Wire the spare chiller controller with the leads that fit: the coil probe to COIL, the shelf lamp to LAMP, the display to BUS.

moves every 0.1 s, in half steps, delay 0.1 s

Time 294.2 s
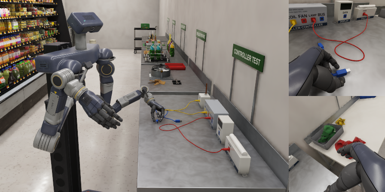C518 R473598499569563535537511408096t515488623i521606624m504606625r487607622l472604602e399636517 L524674669491576435403507522013t517473624i515433626m507457574r490460566l479461560e441666675

Lt498498500i500504500
Lt498496500i500506500
hold
Lt498496500i500506500
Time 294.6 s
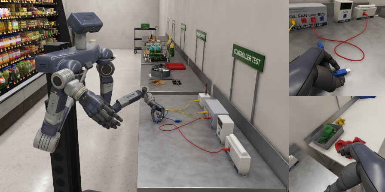C518 R473598499569563535537511408096t515488623i521606624m504606625r487607622l472604602e399636517 L524674668490576435403507522009t517471624i515437626m507457574r490460566l479461560e441666675

Lt498496500i501506500
Lt498496500i501506500
Lt498495500i501506500
Lt498496499i501505499
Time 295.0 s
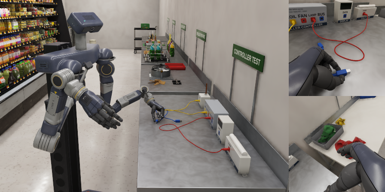C518 R473598499569563535537511408096t515488623i521606624m504606625r487607622l472604602e399636517 L524674668490576435403507522003t517468625i516443626m507457574r490460566l479461560e441666675

Lt499488496i502512495m500500498r500500498l500500498
Lt499481493i503520491m500500497r500500497
Lt500478491i504521490m500500497l501500497
Lt500478492i504521491m500500497r500500497
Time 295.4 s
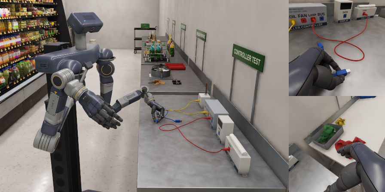C518 R473598499569563535537511408096t515488623i521606624m504606625r487607622l472604602e399636517 L524674668490576435403507522001t518467624i516445626m507457571r490460564l478461558e441666675

Lm500500497r500500497l501499498
Lt500481493i504519492m500500497l501500498
Lt500479492i504521491m500500497r500500497l500500498
Lm500500497l500500498
Lm500500497r500499497l500500498
L499498502t499482494i503518492m500500497r500499497l500499498
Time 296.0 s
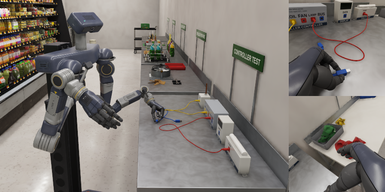C518 R473598499569563535537511408096t515488623i521606624m504606625r487607622l472604602e399636517 L524674668490576435403507522001t518466624i516444626m507456567r490460560l479460554e441666675

L500474500t498491497i502510496m500500497l500499498
L502446497502496501500m500499498r500499498l500499498
L512442484508484510500i502510497
L523454467513470520500t501489497i502511496r500499499l500499499
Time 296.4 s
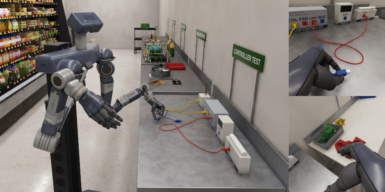C518 R473598499569563535537511408096t515488623i521606624m504606625r487607622l472604602e399636517 L524669668491576436402506521002t516467624i516444626m507456563r490459557l478459552e443666676

L532472457516460527500t501487496i502513495r499498499
L536488454515456529500t502485495i502515494
L536496454511454531500t502483495i503517494
L536498454507454533500t502481494i503518493
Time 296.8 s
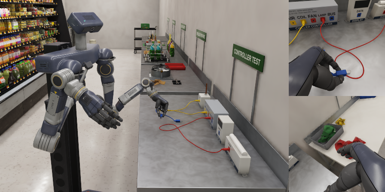C518 R473598499569563535537511408096t515488623i521606624m504606625r487607622l472604602e399636517 L531662659493582443401486493002t516467624i516444625m507455563r490457556l478458551e449665677

L536500454502454534500t502479493i503520492
L538500455499454535500i503521491
L535498456495456535500t503480493
L535498456491456532500i498522490
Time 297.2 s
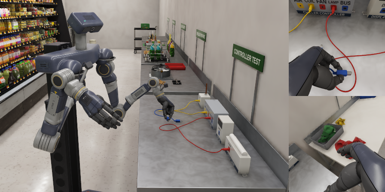C518 R473598499569563535537511408096t515488623i521606624m504606625r487607622l472604602e399636517 L540662649491581442417462459001t515466624i522444626m507455563r490457556l478458551e463662675

L534500458488456533500
L534500458485456531500t505480493i502521491
L536500459482456529500
L533500459478454527500
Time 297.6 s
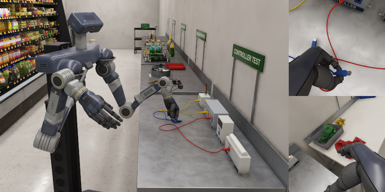C518 R473598499569563535537511408096t515488623i521606624m504606625r487607622l472604602e399636517 L548662638493574433446440440001t516466624i518444626m507455563r490457556l478458551e476656668

L533500459473454523500
L533502459471456519500
L531502458470456517500
L530500457470456514500
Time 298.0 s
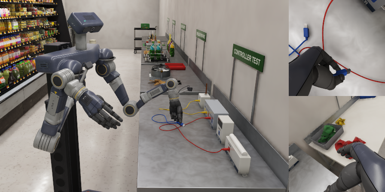C518 R473598499569563535537511408096t515488623i521606624m504606625r487607622l472604602e399636517 L556662628506559420481422441001t518466624i516444626m507455563r490457556l478458551e482652662

L530502457467456510500t502483494i503518493
L530502457465454506500t502485495i503516494
L529502459465454504500t501487496i502514495
L530504457465456499500t501485495i503516494
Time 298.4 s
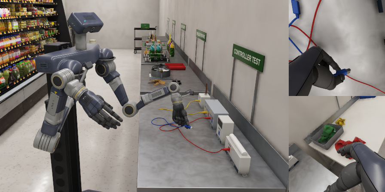C518 R473598499569563535537511408096t515488623i521606624m504606625r487607622l472604602e399636517 L564662617531540413506408460001t519466624i516444626m507455563r490457556l478458551e480651656

L541506458467458496500t501483494i503518493
L556510460471460493500t501481493i504520491
L572516472480472494500t501480493i503521491
L581520488489486495500
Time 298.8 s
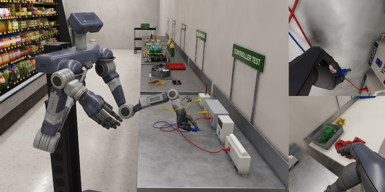C518 R473598499569563535537511408096t515488623i521606624m504606625r487607622l472604602e399636517 L575663607559518421512402487001t519466624i517444626m507455563r490457556l478458551e476653652

L569516499t498479493i504521491
L549512505501498498500
L526504504
Lt500481493i504520492
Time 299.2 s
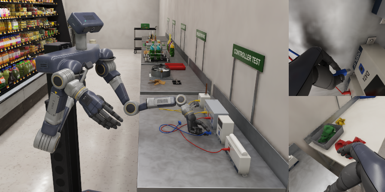C518 R474598499569563535537511408096t515488623i521606624m504606625r487607622l472604602e399636517 L591667606564513424511401493001t517466625i516444626m507455563r490457556l478458551e484646650

Lt499487496i502514495
Lt500490497i502512496
hold
hold
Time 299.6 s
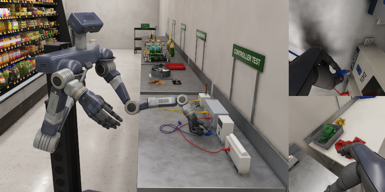C518 R473598499569563535537511408096t515488623i521606624m504606625r487607622l472604602e399636517 L592667606564513424511401492002t516466625i516444626m507455563r490457556l478458551e485646650

L513500509493500500500
L525500513487500499500
L519500512491500499500
hold
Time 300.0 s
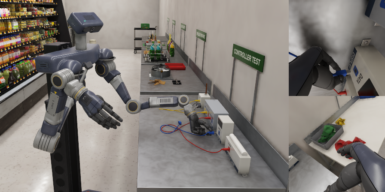C518 R473598499569563535537511408096t515488623i521606624m504606625r487607622l472604602e399636517 L594667607564509424511401497002t516467625i516444626m507455563r490457556l478458551e487644651

hold
hold
hold
L506498499497500501500
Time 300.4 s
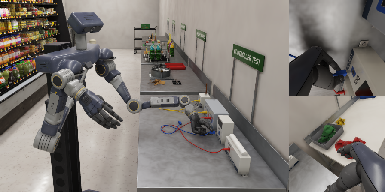C518 R473598499569563535537511408096t515488623i521606624m504606625r487607622l472604602e399636517 L595667607564508424511401498002t516467625i516444626m507455563r490457556l478458551e488644651

L513496499
L513496501
L512498503
hold
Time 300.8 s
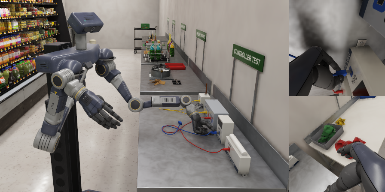C518 R473598499569563535537511408096t515488623i521606624m504606625r487607622l472604602e399636517 L598666607564508424511401499002t516467625i516444626m507455563r490457556l478458551e490642651

hold
Lt501486496i503515495
Lt500489497i502513496
L502498501t500487496i502515495
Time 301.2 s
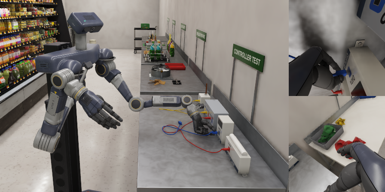C518 R473598499569563535537511408096t515488623i521606624m504606625r487607622l472604602e399636517 L598667607564508424511401499002t516467625i516444626m507455563r490457556l478458551e491641651

L504496500t501480493i503521491r500500501
L507496500t503474489i506527487
L510494499500500500500t504470487i506531484
L513490501t504468485i505534481
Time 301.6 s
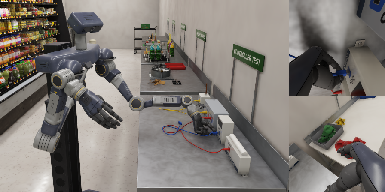C518 R473598499569563535537511408096t515488623i521606624m504606625r487607622l472604602e399636517 L599667606564508423512401499001t515466624i518444626m507455563r490457556l478458551e491640651

L512492503499500502500t505465483i508537479r500500499
L514492504t505464481i508538477
L517490504t506464482
L518488502500498500500
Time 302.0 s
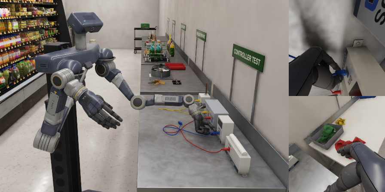C518 R473598499569563535537511408096t515488623i521606624m504606625r487607622l472604602e399636517 L600667607563509423513401499000t514464624i516444626m507455563r490457556l478458551e494638651

L521488501
L522486502
hold
hold
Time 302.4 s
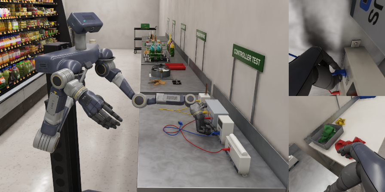C518 R473598499569563535537511408096t515488623i521606624m504606625r487607622l472604602e399636517 L602666607563511423515401498000t513463623i516442627m507455563r490457556l478458551e496636652

hold
L509492501498498499500
L504494500t505474488i506532484
L502496501498500499500t501491497i502511496
L501498503t500501500i500499500
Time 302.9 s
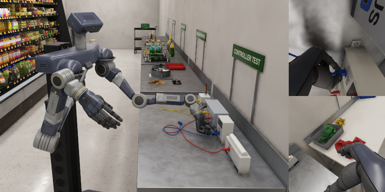C518 R473598499569563535537511408096t515488623i521606624m504606625r487607622l472604602e399636517 L602666607563511423515401499000t513463624i516442627m507455563r490457556l478458551e496636652

L499498502t499502500i499498500
Lt500503500i499497500
Lt500503500i499496500
Lt501507500i499492499m500499503r500502504l501502504
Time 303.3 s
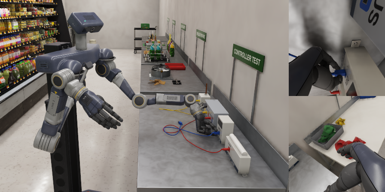C518 R473598499569563535537511408096t515488623i521606624m504606625r487607622l472604602e399636517 L602666607563510423515401499004t513466624i515439627m507455563r490457556l478458551e495636652

Lt502505501i500495499m500501504r500501504l500501503
Lt502503501i500498499m499501508r500502507l501502506
Lm499500505
Li500501500m500499504r500500504l500500502
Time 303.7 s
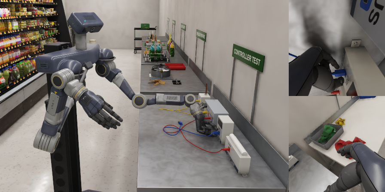C518 R473598499569563535537511408096t515488623i521606624m504606625r487607622l472604602e399636517 L602666607563510423515401499012t514472625i515434626m506456569r490459562l478460555e495636652

L489494514m500500502r500500502l500500502
L472486532502502501500i500501500m500500502r500500502
L453476541507508504500m500500502l501501503
L434468536515518510500m500500502r500500502
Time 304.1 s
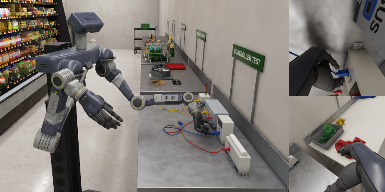C518 R473598499569563535537511408096t515488623i521606624m504606625r487607622l472604602e399636517 L597665611562512422516401497011t515472625i515434626m506456572r490459565l478461558e493639652

L423462524526526512500e495510511
L420460511532534513500m500500501
L425460502536538514500m500500501
L435462501540538511500
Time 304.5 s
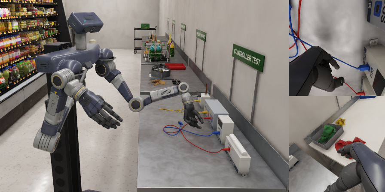C518 R473598499569563535537511408096t515488623i521606624m504606625r487607622l472604602e399636517 L580657615543533416522406474011t515472625i515434626m506456573r490459566l479461560e491642654

L445466501540538509500
L452468500540538504500
L462474500534532503500
L477484499523522501500
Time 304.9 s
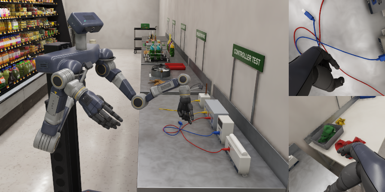C518 R473598499569563535537511408096t515488623i521606624m504606625r487607622l472604602e399636517 L568651615517560422514420442011t515472625i515435626m507456574r490459566l479461560e495637653

L487492501514514500500
L490492501510510499500
L488492500510510499500
L491488499511512498500e513490513
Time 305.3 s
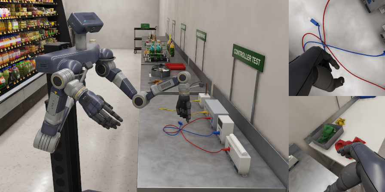C518 R473598499569563535537511408096t515488623i521606624m504606625r487607622l472604602e399636517 L564650615509569428508427432011t515472625i515435626m507456574r490459566l479461560e497634652

L491486499509512496500e529488552
L485490502514514497500e538480574
L477490502521520497500e541464573
L476488501522522495500e538456560
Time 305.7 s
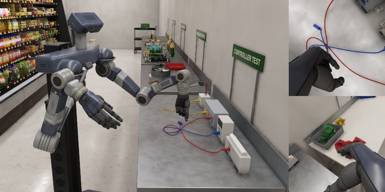C518 R473598499569563535537511408096t515488623i521606624m504606625r487607622l472604602e399636517 L561648614504576435498435424011t515472625i515435626m507456574r490459566l479461560e502632661

L480490502518518495500e526462541
L486492500512512496500e517472522
L493496500506506499500
hold
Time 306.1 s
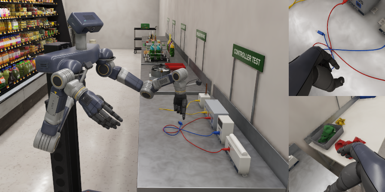C518 R473598499569563535537511408096t515488623i521606624m504606625r487607622l472604602e399636517 L558646614500584445487446417011t515472625i515435626m507456574r490459566l479461560e508624671

hold
hold
Ri499500500m500496500
Ri497500500m500476497r500484501l500495502
Ri496500500m501449480r500456492l502471507
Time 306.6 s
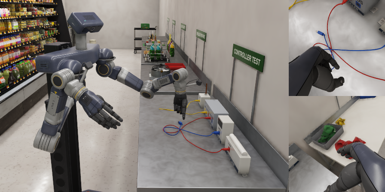C518 R473598499569563535537511408096t515488623i521606624m504606625r487607622l472604602e399636517 L558646614499584445487446417011t515472625i515435626m507456574r490459566l479461560e509623671

Ri495500500m502445456r502438465l506442491
Rm502465456r503452448l507441463
Rm501488473r502478457l505467455
Rm501497492l501493466
